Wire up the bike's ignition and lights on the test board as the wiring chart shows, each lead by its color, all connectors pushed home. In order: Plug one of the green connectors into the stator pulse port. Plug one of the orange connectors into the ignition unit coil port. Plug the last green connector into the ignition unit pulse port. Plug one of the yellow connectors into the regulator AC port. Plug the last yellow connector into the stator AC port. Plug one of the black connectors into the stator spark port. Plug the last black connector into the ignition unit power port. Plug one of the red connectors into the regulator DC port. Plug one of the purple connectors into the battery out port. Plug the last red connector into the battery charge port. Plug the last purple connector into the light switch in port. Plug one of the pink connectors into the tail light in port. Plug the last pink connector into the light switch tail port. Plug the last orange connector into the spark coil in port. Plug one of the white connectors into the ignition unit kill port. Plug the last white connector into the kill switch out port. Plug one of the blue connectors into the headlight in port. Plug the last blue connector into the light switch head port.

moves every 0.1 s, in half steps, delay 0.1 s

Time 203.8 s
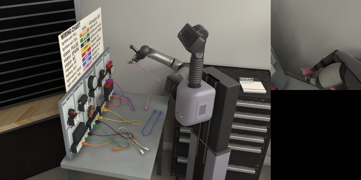C529 R491705719433574511527510596003t516528605i513548605m506538553r492536547e582695668

R392568497520484511500t501517494i503483494
R404546505t500519493i503481492
R425526510507496504500t500520492i503480491
R445514508
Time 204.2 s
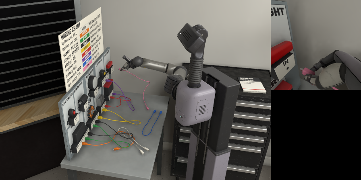C529 R475716719428569513518501598002t516529604i516549606m506538553r492536547e575700670

R467506504t501516494i500482492
Rt502510497i500488495
Rt502509497i500490496
hold
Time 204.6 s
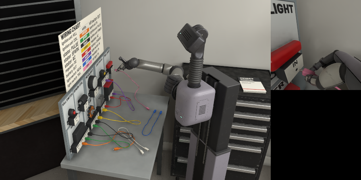C529 R469718720428568513518500598003t515528605i515549606m506538553r492536547e569700671

Rt501509497
hold
hold
hold
